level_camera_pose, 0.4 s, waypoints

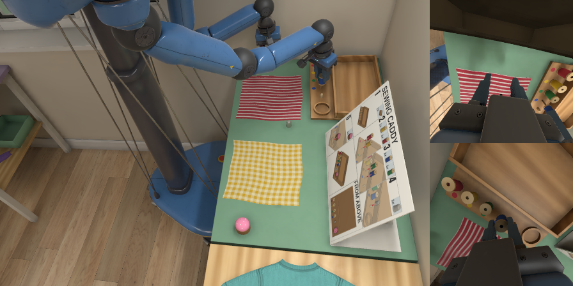R 276 943 995, 12 99 9, 61 0 -80, 27. L 95 935 1143, 10 99 -2, 98 -10 -15, 45. Base. Camera 1026, -12 79 60, 99 15 0
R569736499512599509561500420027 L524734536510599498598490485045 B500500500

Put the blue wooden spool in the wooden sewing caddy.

R569743498512599510560501420017 L524734536509600498598490484045 B501500500
